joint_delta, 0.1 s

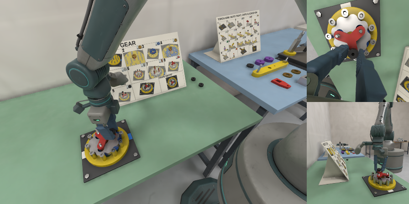R joints -32 40 100 0 40 165, 512 299 81, 0 0 -100, 73 -69 0, 26. Torso joints 230. Camera 175 368 499, 57 -45 -69, -65 -76 -4

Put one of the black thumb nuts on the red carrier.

R501500498500502495514
